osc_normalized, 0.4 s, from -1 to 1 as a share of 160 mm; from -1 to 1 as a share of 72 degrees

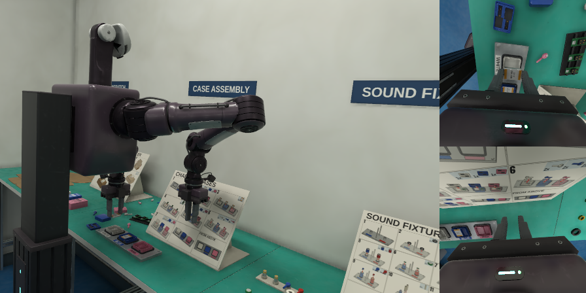R 320 -201 149, 0 0 -100, 1 -100 0, 23. L 217 150 91, 0 0 -100, 100 4 0, 40. Base. Camera -439 -958 550, 76 64 -12, 65 -75 8

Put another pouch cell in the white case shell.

[0.000, 0.000, 0.000, 0.000, 0.000, 0.000, 0.58, -0.018, 0.001, -0.047, 0.001, -0.004, -0.021, 0.33, 0.000, 0.000, 0.000]
